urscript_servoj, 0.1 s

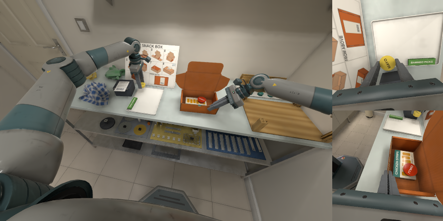R joints 87 49 -99 93 -56 55 -63, 632 -167 903, -3 66 -75, 100 3 0, 2. L joints 88 34 -87 65 -95 88 -57, 771 311 924, 7 0 -100, -100 -4 -7, 54. Torso joints 672. Base. Head 10 48. Camera 134 14 1395, 66 12 -75, 17 -98 0
servoj([1.5198, 0.8594, -1.7283, 1.6206, -0.9713, 0.9534, -1.1028]) # right
rq_move(250) # right
servoj([1.5399, 0.6004, -1.5115, 1.1389, -1.6517, 1.5341, -0.9956]) # left
rq_move(148) # left
set_torso([0.672])
set_base([0.000, 0.000, 0.0000])
set_head([0.1759, 0.8372])

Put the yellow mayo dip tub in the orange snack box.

servoj([1.5128, 0.8605, -1.7257, 1.6178, -0.9653, 0.9504, -1.1098]) # right
rq_move(255) # right
servoj([1.5808, 0.5663, -1.5018, 1.2409, -1.6413, 1.5809, -0.8611]) # left
rq_move(167) # left
set_base([0.000, 0.000, 0.0002])
set_head([0.1784, 0.8366])
